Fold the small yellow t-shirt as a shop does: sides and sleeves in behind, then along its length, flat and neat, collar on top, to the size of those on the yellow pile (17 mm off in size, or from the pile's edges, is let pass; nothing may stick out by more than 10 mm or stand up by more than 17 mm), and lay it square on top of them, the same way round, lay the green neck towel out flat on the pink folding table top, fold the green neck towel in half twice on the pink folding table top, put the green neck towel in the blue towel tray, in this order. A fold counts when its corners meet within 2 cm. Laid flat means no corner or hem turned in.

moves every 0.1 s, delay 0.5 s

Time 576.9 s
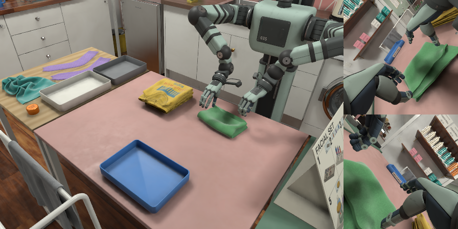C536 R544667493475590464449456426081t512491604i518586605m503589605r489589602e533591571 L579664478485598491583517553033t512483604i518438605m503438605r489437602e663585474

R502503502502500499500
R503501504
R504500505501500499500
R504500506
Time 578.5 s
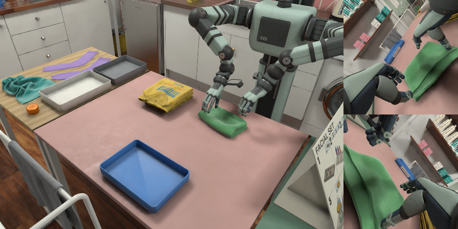C536 R548673497482595474446469422081t512491604i518586605m503589605r489589602e533593570 L579664477485598491583517553033t512483604i518438605m503438605r489437602e663585474

R502500502
hold
hold
Rt499499500
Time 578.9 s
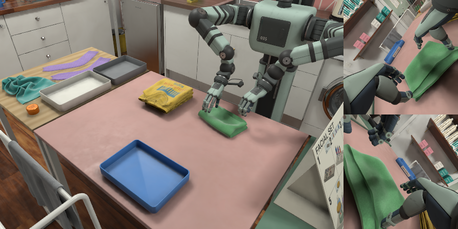C536 R548673498483595476446470421081t513491604i518586605m503589605r489589602e533593570 L579664477485598491583517553033t512483604i518438605m503438605r489437602e663585474

Rt499500500
Rt500501500
Rt500502500
Rt500502500
Rt500503501
Rt500503501
Rt501504501
hold
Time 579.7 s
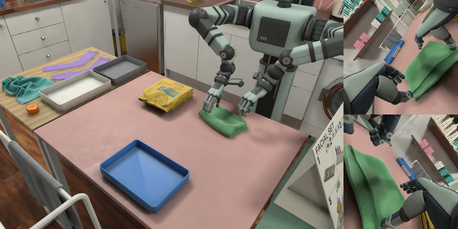C536 R549674498483596476446471421081t513492603i518587605m503589605r489589602e533593570 L579664478485598491583517553033t512483604i518438605m503438605r489437602e663585474

hold
Rt500500499
hold
Rt500499500
hold
Rt500500501
hold
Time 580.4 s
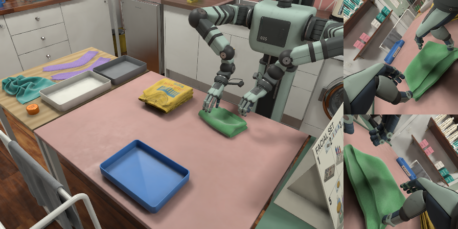C536 R549674498483596476446471421080t513496604i518587605m503589605r489589602e533593570 L579664478485598491583517553033t512483604i518438605m503438605r489437602e663585474

hold
Rt500500499
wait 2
Rt500501500
Rt500501501
hold
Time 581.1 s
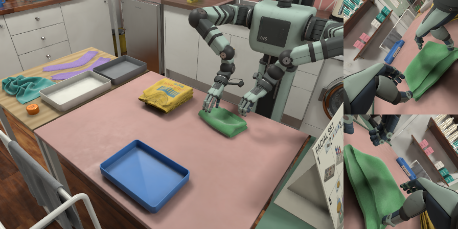C536 R549674498483596476446471421080t513495604i518587605m503589605r489589602e533593570 L579664478485598491583517553033t512483604i518438605m503438605r489437602e663585474

hold
hold
Rt501500499
hold
hold
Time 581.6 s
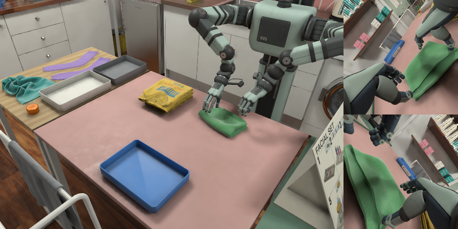C536 R549674498483596476446471421080t513495604i518587605m503589605r489589602e533593570 L579664478485598491583517553033t512483604i518438605m503438605r489437602e663585474

Rt500499500
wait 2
R500500501
R500500500
R500500500
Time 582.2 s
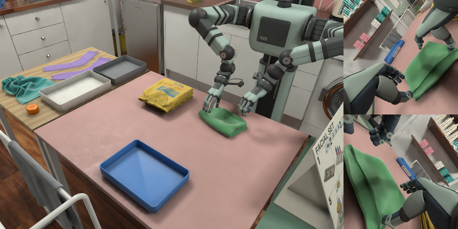C536 R549674498483596476446471421081t513494603i518587605m503589605r489589602e533593570 L579664477485598491583517553033t512483604i518438605m503438605r489437602e663585474

R499500499
R498500499
R497499498
R496499497500499500500
R496499496
R495499496500499500500
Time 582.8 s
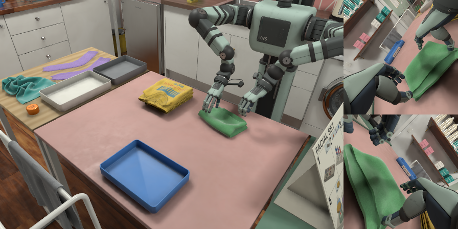C536 R548674498483596476446471421081t513494603i518587605m503589605r489589602e533593570 L579664478485598491583517553033t512483604i518438605m503438605r489437602e663585474

R495499496499498500500
R494499496e496503504
R494500496500499500500t499501500e498502503
R495500496500499500500
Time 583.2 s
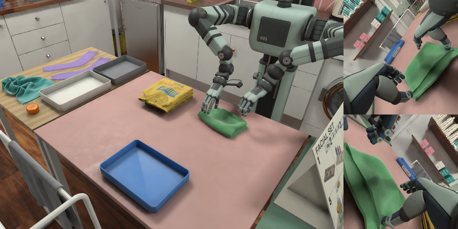C536 R547674496483596476446471421081t513494603i518587605m503589605r489589602e533593570 L579664478485598491583517553033t512483604i518438605m503438605r489437602e663585474

R495499496500498500500
R496499497
R497499497
R498500498
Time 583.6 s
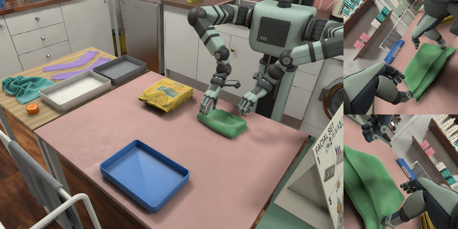C536 R544674494484596475448471420081t513494603i518587605m503589605r489589602e532593572 L579664478485598491583517553033t512483604i518438605m503438605r489437602e663585474

hold
R500499501t501500500
R500497501
R501496501
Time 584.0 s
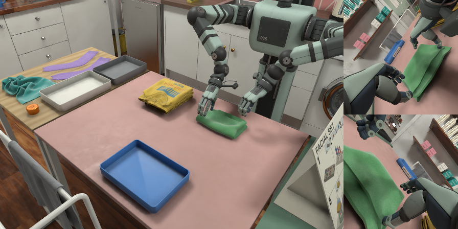C536 R542674492485596475449471419081t513494603i518587605m503589605r489589602e532592572 L579664478485598491583517553033t512483604i518438605m503438605r489437602e663585473

R501496501
R501496501t500498501
R501496501t500497500
Rt499497500
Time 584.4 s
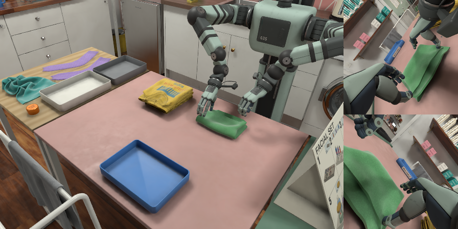C536 R541674492485596475449471419081t513494603i518587605m503589605r489589602e532592572 L579664478485598491583517553033t512483604i518438605m503438605r489437602e663585474

hold
R500499500
Rt500499500
R501499501t500502501i500499500m500497500r500498500
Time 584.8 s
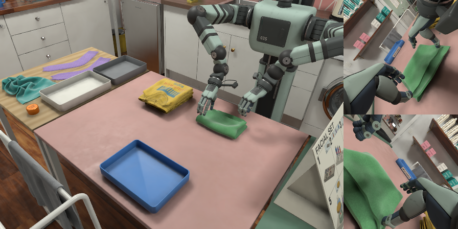C536 R542672492485596475449471419081t513493604i518587605m503589605r489589602e532591572 L579664478485598491583517553033t512483604i518438605m503438605r489437602e663584474

R502498504499499501500t500502501
R504497506t500505501r500497500
R505496507499500501500i500499499m500496500r500496500
R505496508t500506501i500502499m500498500r500495500
R506496509498500501500t500501500i500504499r500498500
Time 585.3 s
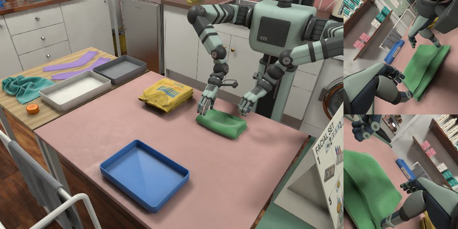C536 R542672491485596475449471419081t512491603i518587605m503589605r489589602e532591572 L579664478485598491583517553033t512483604i518438605m503438605r489437602e663584473

R506495509t500503500i500502499m500496501r500496500
R507495510498500501500t500503500i500498499m500494501r500494500
R507495510t500505499i500493499m500493500
R507495510498500501500t500507500i500491499m500492500r500494500
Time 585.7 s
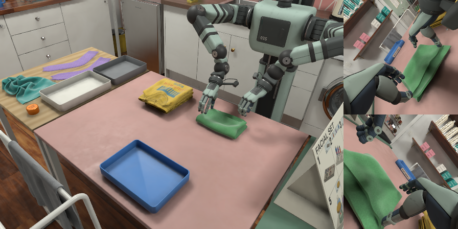C536 R543671493484595474450469419076t513495605i517582606m503586605r489585602e531590573 L579664478485598491583517553033t512483604i518438605m503438605r489437602e663584473

R507495509t500504500i500491500m500495500r500494500
R506496509499500501500t500505500i500496500m500495500r500494500
R506496508499500501500t500506500i500495500m500495500r500494500
R505497507499500501500t500504500i500496500m500495500r500495501e498505501
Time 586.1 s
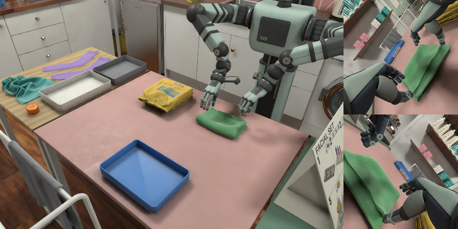C536 R546669498482594471451466420069t513499605i517580606m503580606r489579602e531589575 L579664478485598491583517553033t512483604i518438605m503438605r489437602e663585473

R505497506499500501500t500504500i500495500m500495500r500495500e498506501
R503498504t500504500m500495500r500497500e500502500
Rt500504500
R501499501i500498500m500499500
